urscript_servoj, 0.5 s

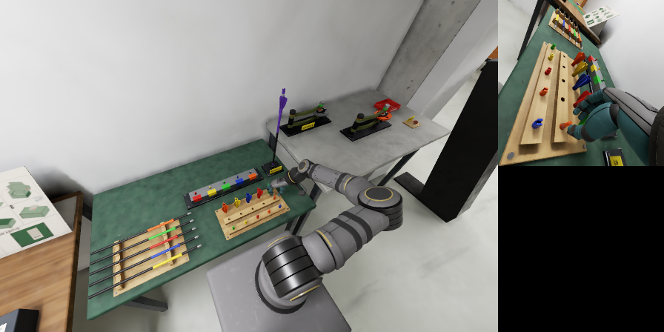R joints 94 80 59 99 -39 45 -84, 389 -196 58, 0 1 -100, 56 83 1, 18, tips 13 24 105, 20 55 106, 6 55 105. Torso joints 587. Base. Camera 9 124 824, 59 -28 -76, -43 -90 0
servoj([1.6357, 1.4008, 1.0378, 1.7248, -0.6799, 0.7813, -1.4647])
rq_move(197)
set_thumb([0.013, 0.024, 0.105])
set_index([0.020, 0.055, 0.106])
set_middle([0.006, 0.055, 0.105])
set_torso([0.587])
set_base([0.000, 0.000, 0.0000])

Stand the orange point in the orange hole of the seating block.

servoj([1.6176, 1.4367, 1.0055, 1.6954, -0.6946, 0.7612, -1.4855])
rq_move(202)
set_thumb([0.013, 0.026, 0.105])
set_index([0.020, 0.052, 0.106])
set_middle([0.006, 0.053, 0.105])
set_base([0.000, 0.000, -0.0001])
